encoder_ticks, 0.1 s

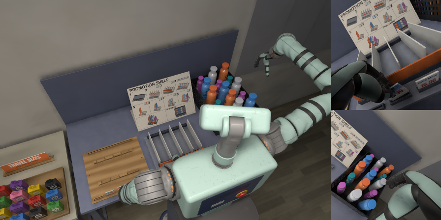R joints 46 105 -34 97 130 -90 44, 396 -483 502, -24 8 -97, 97 -8 -24, 81, tips 13 -10 103, 18 89 104, 3 90 105. L joints 20 22 -80 104 10 -91 134, 275 3 61, 5 -25 -97, -98 -19 0, 0, tips 12 -33 105, 20 -43 106, 6 -46 105. Torso joints 438. Base. Camera -278 297 1348, 58 -22 -79, -37 -93 -1
2566,3247,1662,3151,3529,1020,2551,81,13,-10,103,18,89,104,3,90,105,2277,2302,1138,3227,2167,1008,3569,0,12,-33,105,20,-43,106,6,-46,105,438,0,0,2048

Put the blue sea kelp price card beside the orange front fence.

2566,3247,1662,3151,3529,1020,2551,81,13,-10,103,18,89,104,3,90,105,2278,2301,1137,3219,2164,1016,3569,0,14,-42,102,19,-41,104,5,-42,103,438,0,0,2048
